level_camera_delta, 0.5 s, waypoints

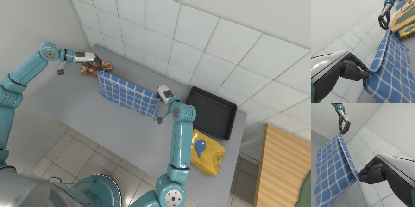R 64 610 370, -13 93 35, -34 -38 86, 0, tips 9 45 124, 20 49 125, 5 52 127. L -262 610 533, 36 93 12, -88 38 -29, 0, tips 17 -42 125, 22 -56 127, 3 -46 124. Base. Camera 1692, 6 88 47, 100 -7 0

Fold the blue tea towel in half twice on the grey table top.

R503503501500500500500t508520492i500486493m500490495 L500503502500500501501t501471486i498522490m502507496 B503498500
